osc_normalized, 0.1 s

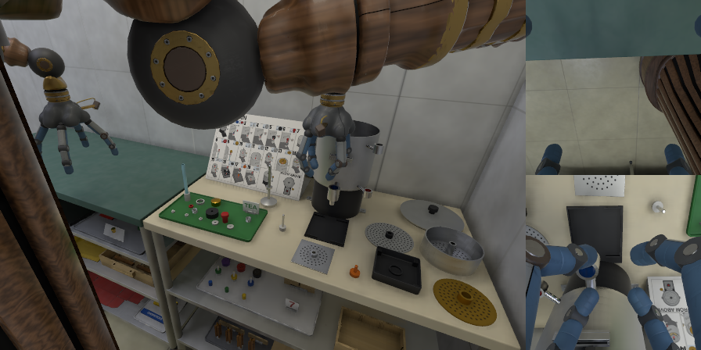R 529 -306 225, 0 0 -100, 71 70 0, 53, tips 0 -36 179, 37 0 179, 0 37 179, -37 0 179. L 354 474 189, 1 0 -100, 68 -74 0, 195, tips 0 110 179, 110 0 179, 0 -110 179, -110 0 179. Base. Camera -147 -403 548, 82 34 -46, 39 -92 2

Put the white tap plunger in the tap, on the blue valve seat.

[-0.031, 0.078, -0.101, 0.000, 0.000, 0.000, 0.65, 0.000, 0.024, 0.000, -0.025, 0.000, 0.001, 0.000, -0.023, 0.001, 0.024, 0.000, 0.001, 0.000, 0.000, 0.000, 0.000, 0.000, 0.000, -1.00, 0.000, 0.000, 0.000, 0.000, 0.000, 0.000, 0.000, 0.000, 0.000, 0.000, 0.000, 0.000, 0.000, 0.000, 0.000]
